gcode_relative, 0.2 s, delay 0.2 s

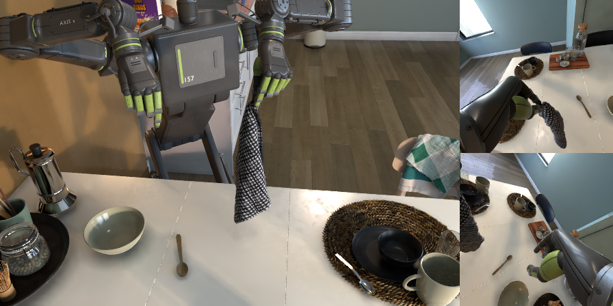R 449 -263 405, 1 -1 -100, 100 0 1, 17, tips 15 24 124, 15 70 125, 6 43 74, -10 40 66, -21 39 59. L 489 -23 400, -5 -34 -94, -99 15 0, 0, tips 14 -41 125, 16 -55 127, 6 -45 63, -10 -43 56, -22 -41 51. Camera 1182 -425 814, -74 35 -58, 45 89 -4

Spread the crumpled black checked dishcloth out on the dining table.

T1 G91 G1 X0.0 Y0.0 Z0.0 A0.0 B0.0 C0.0 S17.6
